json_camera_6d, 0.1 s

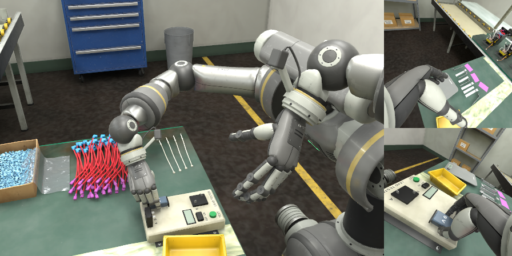R -92 187 964, 26 79 56, 26 50 -82, 13, tips 13 23 104, 13 59 106, 6 36 62, -8 34 55, -18 33 50. L 70 55 573, -73 40 56, -2 -83 56, 81, tips 13 10 103, 18 -89 104, 3 -89 105, -11 -90 102, -24 -88 86. Camera 706, 0 -86 -51
{"right": {"position": [-0.092, 0.187, 0.964], "rotation": [0.931, -0.356, 0.074, 0.259, 0.505, -0.824], "gripper": 0.013, "thumb": [0.013, 0.023, 0.104], "index": [0.013, 0.059, 0.106], "middle": [0.006, 0.036, 0.062], "ring": [-0.008, 0.034, 0.055], "little": [-0.018, 0.033, 0.050]}, "left": {"position": [0.070, 0.055, 0.573], "rotation": [-0.687, -0.395, -0.610, -0.024, -0.827, 0.562], "gripper": 0.081, "thumb": [0.013, 0.010, 0.103], "index": [0.018, -0.089, 0.104], "middle": [0.003, -0.089, 0.105], "ring": [-0.011, -0.090, 0.102], "little": [-0.024, -0.088, 0.086]}}

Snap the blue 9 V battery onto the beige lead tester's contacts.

{"right": {"position": [-0.092, 0.185, 0.963], "rotation": [0.932, -0.356, 0.074, 0.258, 0.505, -0.824], "gripper": 0.010, "thumb": [0.013, 0.023, 0.104], "index": [0.013, 0.054, 0.105], "middle": [0.005, 0.036, 0.062], "ring": [-0.008, 0.034, 0.055], "little": [-0.018, 0.033, 0.049]}, "left": {"position": [0.070, 0.056, 0.573], "rotation": [-0.687, -0.394, -0.610, -0.025, -0.827, 0.562], "gripper": 0.081, "thumb": [0.013, 0.010, 0.103], "index": [0.018, -0.089, 0.104], "middle": [0.003, -0.089, 0.105], "ring": [-0.011, -0.090, 0.102], "little": [-0.024, -0.088, 0.086]}}
